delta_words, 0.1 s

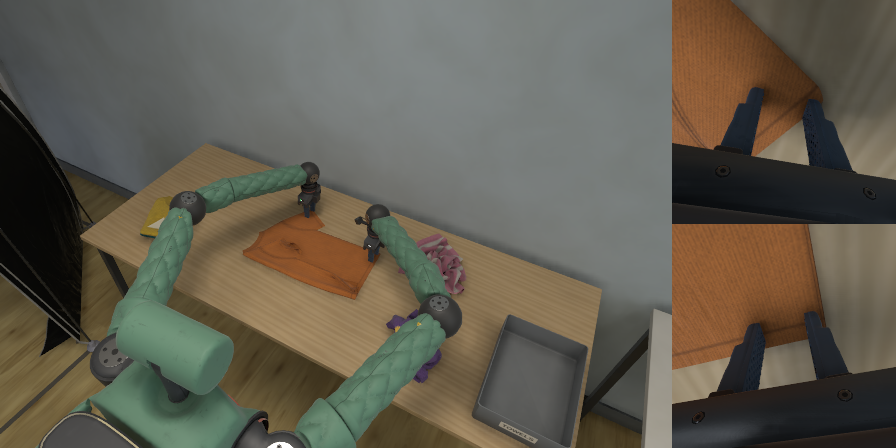R 159 1313 1173, 0 100 0, 49 0 87, 36. L -99 1312 1419, -1 100 0, 49 1 87, 36. Base. Camera 1332, 1 70 72, 100 -1 0

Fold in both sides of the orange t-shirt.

R away 2 tipaway 0 L right 1 tipaway 0
